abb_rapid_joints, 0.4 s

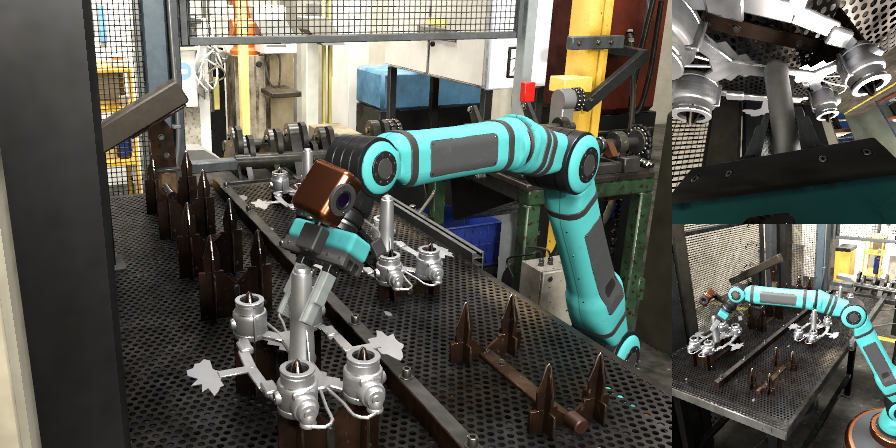R joints -66 25 62 5 56 -8, 435 899 1056, 17 58 -79, -96 29 0, 30. Camera 33 1710 1480, 37 -87 -31, -92 -40 1
MoveAbsJ [-66.5,24.8,61.8,5.0,56.1,-8.1], vmax, fine, tool0;
g_MoveTo 29.9;

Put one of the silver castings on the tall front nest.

MoveAbsJ [-66.5,24.9,61.9,5.0,55.9,-8.1], vmax, fine, tool0;
g_MoveTo 65.4;
